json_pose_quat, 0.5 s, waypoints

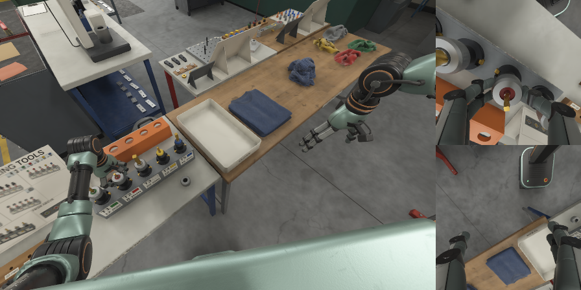R 395 -396 419, 0 0 -100, 0 100 0, 126, tips 0 -75 146, 12 74 147, -12 74 147. L 512 354 163, 0 0 -100, -88 48 0, 40, tips 0 29 145, 12 -29 146, -12 -29 146. Base. Camera 126 -12 875, 56 -9 -82, -16 -99 0
{"right": {"position": [0.395, -0.396, 0.419], "rotation": [0.001, 0.000, -1.000, -0.001], "gripper": 0.126, "thumb": [0.000, -0.075, 0.146], "index": [0.012, 0.074, 0.147], "middle": [-0.012, 0.074, 0.147]}, "left": {"position": [0.512, 0.354, 0.163], "rotation": [0.001, -0.509, 0.861, 0.001], "gripper": 0.040, "thumb": [0.000, 0.029, 0.145], "index": [0.012, -0.029, 0.146], "middle": [-0.012, -0.029, 0.146]}, "base": [0.000, 0.000, 0.000]}

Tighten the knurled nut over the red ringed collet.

{"right": {"position": [0.394, -0.396, 0.420]}, "left": {"position": [0.513, 0.354, 0.162], "rotation": [0.001, 0.000, 1.000, -0.001], "gripper": 0.026, "thumb": [0.000, 0.000, 0.133], "index": [0.012, -0.005, 0.139], "middle": [-0.012, -0.004, 0.138]}}
